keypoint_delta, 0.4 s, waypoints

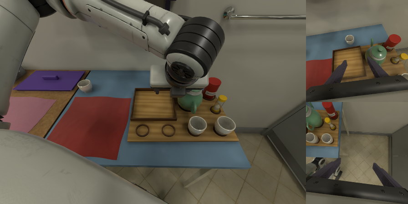R 441 228 80, 3 97 25, 99 0 -12, 128. L 62 281 313, 2 81 58, 100 0 -3, 80. Base. Camera 1187, 0 74 68, 100 0 0

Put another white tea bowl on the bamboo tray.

R500500500500500500500500500 L450528656543500447561499525 B500500500
